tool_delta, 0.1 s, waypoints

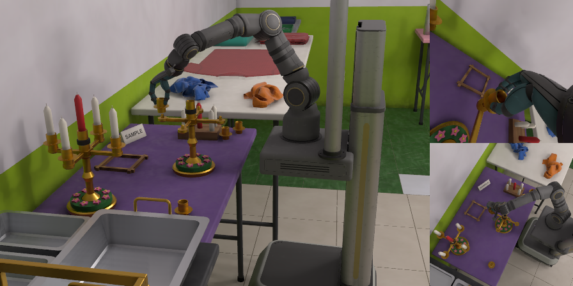R -197 500 1690, 0 100 0, -85 0 53, 23, tips 12 23 104, 20 57 105, 5 58 104. Camera 1460, -1 36 93, 100 4 0

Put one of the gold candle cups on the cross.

R500500500500500500486t501516495i499492498m499492498
